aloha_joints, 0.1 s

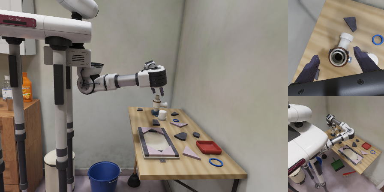R joints 34 101 -82 116 -101 78 60, 725 232 167, 43 20 -88, 43 -90 0, 77. Torso joints 665. Base. Camera 233 -1011 463, 29 93 -24, 96 -27 9
[0.588, 1.765, -1.427, 2.023, -1.761, 1.354, 1.046, 0.70, 0.665, 0.000, 0.000, 0.000]

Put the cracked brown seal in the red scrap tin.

[0.590, 1.758, -1.440, 2.032, -1.776, 1.347, 1.053, 0.67, 0.665, 0.000, 0.000, 0.000]
